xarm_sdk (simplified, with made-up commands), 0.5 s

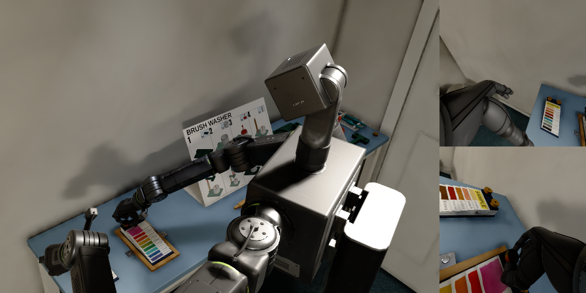R 617 -55 43, 0 0 -100, 96 26 0, 11, tips 15 22 91, 14 55 93, 5 37 59, -8 35 52, -18 34 47. L 461 303 331, 17 -56 -81, -84 -51 18, 81, tips 12 11 103, 20 -89 104, 5 -90 106, -8 -34 55, -18 -33 50. Base. Camera -125 761 1157, 37 -72 -58, -86 -51 8
right.set_servo_cartesian([616.9, -54.7, 42.8, 179.7, -0.1, 105.3])
right.set_gripper_position(117)
right.move_thumb(15.0, 22.4, 91.2)
right.move_index(14.3, 54.9, 92.5)
right.move_middle(5.2, 37.2, 58.6)
right.move_ring(-8.0, 34.8, 51.6)
right.move_little(-18.2, 34.2, 46.6)
left.set_servo_cartesian([461.4, 303.2, 331.1, 167.5, -33.8, -51.5])
left.set_gripper_position(850)
left.move_thumb(12.5, 10.5, 103.2)
left.move_index(20.4, -89.3, 104.2)
left.move_middle(5.0, -89.7, 105.5)
left.move_ring(-8.3, -33.9, 55.4)
left.move_little(-18.0, -32.8, 49.9)
base.move(0.0, 0.0, 0.0)

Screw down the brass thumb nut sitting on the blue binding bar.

right.set_servo_cartesian([616.7, -54.4, 42.8, 179.7, -0.1, 105.3])
right.set_gripper_position(111)
right.move_thumb(2.0, 23.2, 90.4)
right.move_index(26.8, 53.2, 91.8)
right.move_middle(5.2, 37.3, 58.0)
right.move_ring(-8.1, 34.8, 51.3)
right.move_little(-17.7, 34.2, 45.7)
left.set_servo_cartesian([461.1, 303.3, 331.2, 167.5, -33.8, -51.5])
left.move_thumb(12.4, 9.7, 102.8)
left.move_index(20.4, -89.4, 104.5)
left.move_middle(4.9, -89.9, 105.5)
left.move_ring(-8.4, -34.1, 55.5)
left.move_little(-17.8, -32.8, 49.9)
base.move(0.0, -0.1, 0.0)
